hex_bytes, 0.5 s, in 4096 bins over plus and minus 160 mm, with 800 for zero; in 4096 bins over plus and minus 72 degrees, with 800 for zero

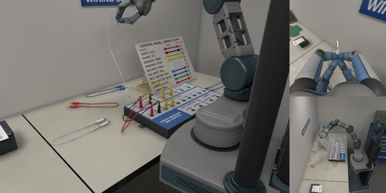R -110 86 1055, -81 57 12, 49 55 68, 3, tips 0 -13 155, 13 0 155, 0 9 153, -8 0 153. Base. Camera 1317, 0 41 91, 100 0 0

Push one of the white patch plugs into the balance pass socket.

552BBD771800800800FFF800800800800800800800800800800800800800800800
